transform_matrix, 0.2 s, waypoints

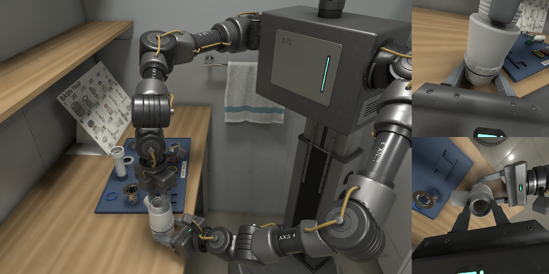R 582 -69 127, 0 0 -100, -30 95 0, 46. L 577 -58 21, 35 -88 -32, -93 -37 0, 65. Base. Camera 815 502 729, -48 -69 -54, -81 58 -2
right matrix: -0.954 -0.300 -0.002 0.582 -0.300 0.954 0.002 -0.069 0.002 0.002 -1.000 0.127; gripper: 0.046
left matrix: 0.121 -0.928 0.353 0.577 -0.298 -0.373 -0.879 -0.058 0.947 0.001 -0.322 0.021; gripper: 0.065
base: 0.000 0.000 0.000

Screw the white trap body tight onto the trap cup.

right matrix: -0.966 -0.259 -0.002 0.583 -0.259 0.966 0.002 -0.069 0.001 0.002 -1.000 0.127; gripper: 0.036
left matrix: 0.126 -0.923 0.365 0.578 -0.298 -0.386 -0.873 -0.058 0.946 0.001 -0.324 0.021; gripper: 0.055
